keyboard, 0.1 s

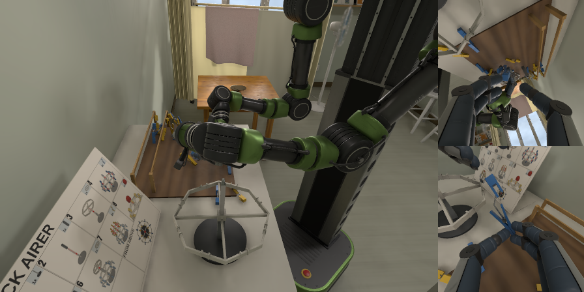R -59 517 662, -57 52 -64, -80 -18 57, 0, tips 0 -10 145, 12 9 147, -12 5 145. L -70 425 580, -11 74 67, -88 -39 29, 28, tips 0 23 145, 12 -22 147, -12 -22 147. Base. Camera 662, 2 58 81, 100 -3 0

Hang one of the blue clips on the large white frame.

L> f1
